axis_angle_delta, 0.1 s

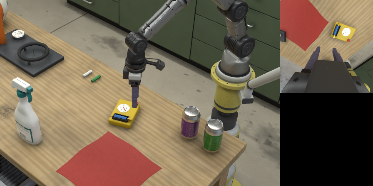R 408 206 177, -1 1 -100, -18 -98 0, 43. Camera 517 1389 1235, -8 -75 -65, -100 8 2

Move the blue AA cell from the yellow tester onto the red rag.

position: 2.3 -3.0 -3.1; rotation: -0.08 -0.06 -1.00 5.0; gripper: 2.4
